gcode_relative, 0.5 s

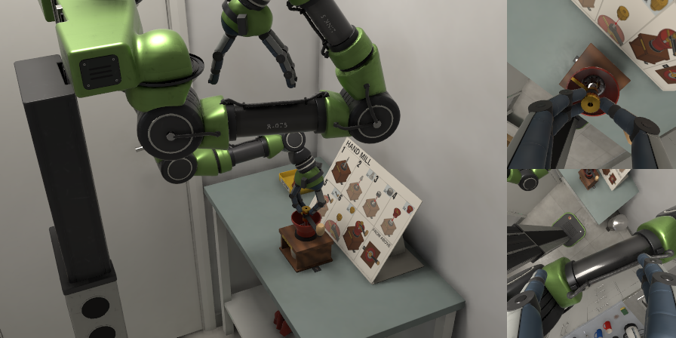R 246 -233 1626, 6 1 -100, 84 -54 4, 126, tips 0 -75 146, 12 74 147, -12 74 147. L 561 159 967, -4 5 -100, 59 -81 -7, 17, tips 0 18 145, 12 -16 147, -12 -17 146. Base. Camera -143 -1225 2103, 30 79 -54, 92 -38 -4

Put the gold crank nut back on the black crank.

T2 G91 G1 X-0.2 Y-0.4 Z1.0 A-0.1 B-0.1 C-58.0 S2.7
